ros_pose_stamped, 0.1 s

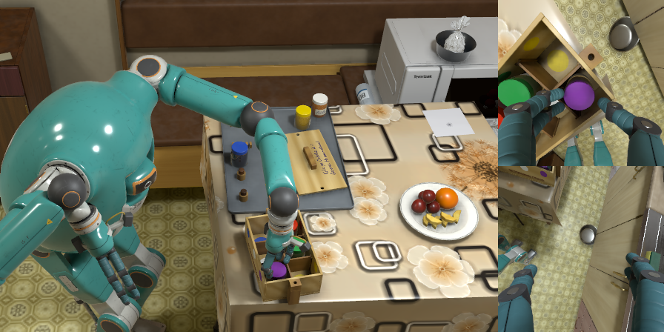R 286 -377 1083, 39 -1 -92, 62 -73 28, 126, tips 0 -75 146, 12 74 147, -12 74 147. L 548 -63 846, 0 -2 -100, -25 -97 2, 50, tips 0 34 146, 12 -33 147, -12 -33 147. Base. Camera 770 -1122 2241, -20 69 -70, 95 31 3
right_pose: {position: {x: 0.2860, y: -0.3772, z: 1.0826}, orientation: {x: 0.912, y: 0.358, z: 0.184, w: 0.080}}
right_gripper: {position: 0.1261}
right_thumb: {thumb_x: 0.0000, thumb_y: -0.0749, thumb_z: 0.1456}
right_index: {index_x: 0.0115, index_y: 0.0736, index_z: 0.1467}
right_middle: {middle_x: -0.0115, middle_y: 0.0736, middle_z: 0.1467}
left_pose: {position: {x: 0.5476, y: -0.0634, z: 0.8460}, orientation: {x: 0.992, y: -0.126, z: 0.001, w: 0.012}}
left_gripper: {position: 0.0495}
left_thumb: {thumb_x: 0.0000, thumb_y: 0.0337, thumb_z: 0.1457}
left_index: {index_x: 0.0115, index_y: -0.0328, index_z: 0.1466}
left_middle: {middle_x: -0.0115, middle_y: -0.0330, middle_z: 0.1469}
base: {forward: 0.0000, left: 0.0000, turn_left: 0.000}

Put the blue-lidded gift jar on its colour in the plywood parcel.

right_pose: {position: {x: 0.2860, y: -0.3772, z: 1.0827}, orientation: {x: 0.912, y: 0.358, z: 0.184, w: 0.080}}
left_pose: {position: {x: 0.5476, y: -0.0634, z: 0.8550}, orientation: {x: 0.992, y: -0.125, z: 0.001, w: 0.012}}
left_gripper: {position: 0.0498}
left_thumb: {thumb_x: 0.0000, thumb_y: 0.0330, thumb_z: 0.1452}
left_index: {index_x: 0.0115, index_y: -0.0332, index_z: 0.1467}
left_middle: {middle_x: -0.0115, middle_y: -0.0336, middle_z: 0.1470}
base: {forward: -0.0002, left: -0.0001, turn_left: 0.000}
